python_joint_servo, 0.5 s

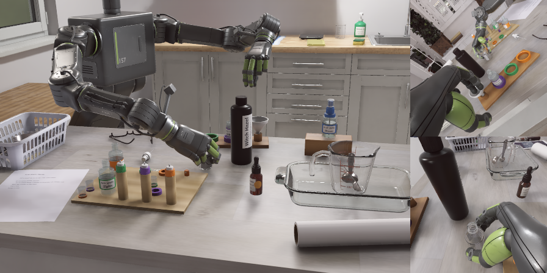R joints 68 45 -67 49 117 -55 -7, 637 -289 37, -13 63 -77, 99 14 -5, 36, tips 16 19 124, 24 69 125, 7 70 125, -10 43 56, -22 42 51. L joints 79 29 -63 72 104 -69 -40, 578 58 166, 5 -20 -98, -23 95 -21, 46, tips 15 -16 124, 24 -77 125, 6 -77 125, -10 -41 66, -21 -39 60. Torso joints 420. Base. Camera 1357 -1278 512, -56 76 -32, 81 58 -3
right.servo_j([1.184, 0.778, -1.171, 0.859, 2.046, -0.961, -0.121])
right.gripper.move(0.036)
right.move_thumb(0.016, 0.019, 0.124)
right.move_index(0.024, 0.069, 0.125)
right.move_middle(0.007, 0.070, 0.125)
right.move_ring(-0.010, 0.043, 0.056)
right.move_little(-0.022, 0.042, 0.051)
left.servo_j([1.384, 0.510, -1.094, 1.254, 1.814, -1.197, -0.696])
left.gripper.move(0.046)
left.move_thumb(0.015, -0.016, 0.124)
left.move_index(0.024, -0.077, 0.125)
left.move_middle(0.006, -0.077, 0.125)
left.move_ring(-0.010, -0.041, 0.066)
left.move_little(-0.021, -0.039, 0.060)
torso.move(0.420)
base.move(0.000, 0.000, 0.000)

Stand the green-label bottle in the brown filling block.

right.servo_j([1.204, 0.779, -1.167, 0.857, 2.042, -0.988, -0.115])
right.gripper.move(0.054)
right.move_thumb(0.015, 0.012, 0.124)
right.move_index(0.024, 0.082, 0.125)
right.move_middle(0.007, 0.081, 0.125)
right.move_ring(-0.010, 0.041, 0.065)
right.move_little(-0.021, 0.039, 0.058)
left.servo_j([1.384, 0.511, -1.094, 1.255, 1.814, -1.196, -0.696])
left.move_thumb(0.015, -0.017, 0.124)
left.move_middle(0.007, -0.078, 0.125)
left.move_little(-0.021, -0.038, 0.060)
